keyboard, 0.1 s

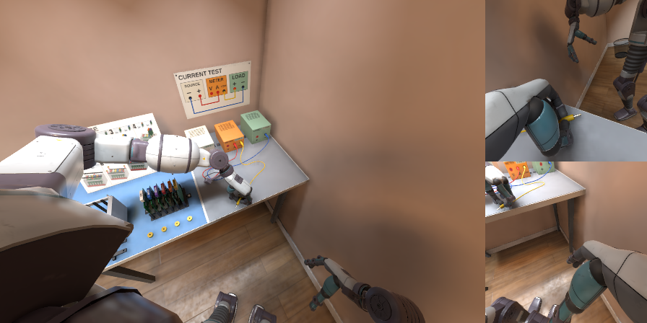R 255 745 52, -54 82 -19, 25 37 90, 119, tips 21 -14 152, 30 130 154, 6 130 154. L -14 726 368, -4 99 -15, -96 0 29, 0, tips 25 -43 132, 28 -69 134, 9 -54 84. Base. Head 19 49. Camera 723, 0 76 65, 100 0 0

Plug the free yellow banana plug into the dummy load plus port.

L> r5 middle 0 0 -1
